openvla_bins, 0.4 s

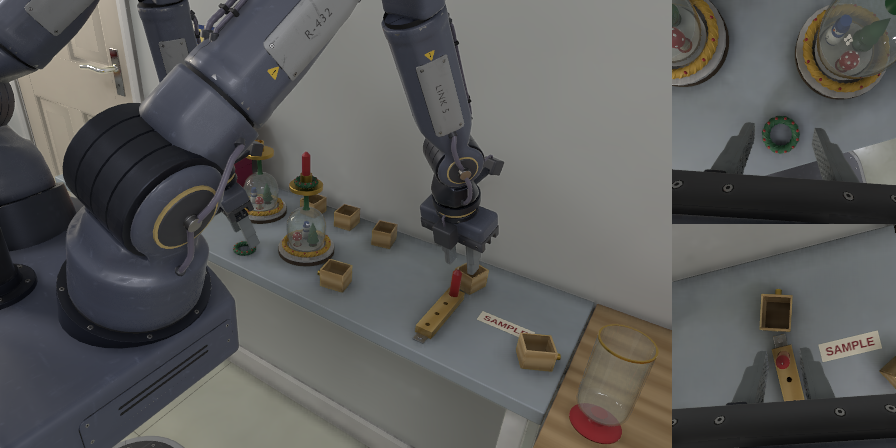R 208 61 857, 22 70 68, 71 36 -60, 32. L -176 16 997, 25 74 63, 56 42 -71, 59. Base. Camera 556, 3 -87 -50

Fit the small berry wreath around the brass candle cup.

127 128 129 128 128 128 74 127 127 129 128 128 128 137 128 128 128
